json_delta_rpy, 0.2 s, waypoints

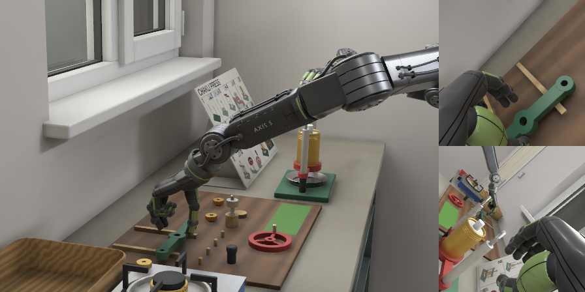R 549 -78 207, 11 58 -81, -15 81 56, 30, tips 15 25 124, 21 70 125, 4 70 125, -12 70 122, -28 72 109. L 487 600 57, 1 0 -100, -99 -14 -1, 50, tips 15 -14 125, 24 -79 125, 6 -80 125, -10 -40 66, -22 -39 60. Base. Camera -394 1657 588, 57 -78 -25, -80 -60 2

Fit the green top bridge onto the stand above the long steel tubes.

{"right": {"position": {"x": 0.1, "y": 0.2, "z": 0.0}, "rotation": {"roll": 0.1, "pitch": 0.0, "yaw": 0.0}, "thumb": {"thumb_x": 0.0, "thumb_y": 0.1, "thumb_z": 0.0}, "index": {"index_x": 0.1, "index_y": 0.4, "index_z": -0.2}, "middle": {"middle_x": 0.0, "middle_y": 0.2, "middle_z": 0.1}, "ring": {"ring_x": 0.0, "ring_y": -0.1, "ring_z": 0.0}, "little": {"little_x": 0.1, "little_y": -0.1, "little_z": 0.0}}, "left": {"position": {"x": 0.1, "y": -2.3, "z": -15.1}, "thumb": {"thumb_x": 0.0, "thumb_y": -0.3, "thumb_z": 0.0}, "index": {"index_x": -0.1, "index_y": -0.7, "index_z": -0.6}, "middle": {"middle_x": 0.3, "middle_y": -0.6, "middle_z": 0.0}, "ring": {"ring_x": 0.0, "ring_y": 0.0, "ring_z": 0.1}, "little": {"little_x": 0.5, "little_y": 0.0, "little_z": -0.5}}, "base": {"forward": -0.1, "left": 0.0, "turn_left": 0.0}}
